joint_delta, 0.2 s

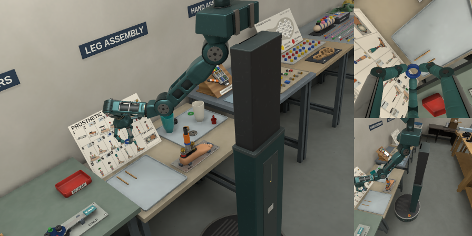R joints -37 40 57 -40 -104 -85, 517 246 199, 0 0 -100, -41 91 0, 30, tips 0 -23 152, 21 12 152, -20 12 152. Torso joints 774. Base. Camera -763 989 1119, 66 -57 -50, -70 -70 -14

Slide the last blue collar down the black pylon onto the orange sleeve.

R505408687476453402485t500507497i490494495m511494495 B500500500
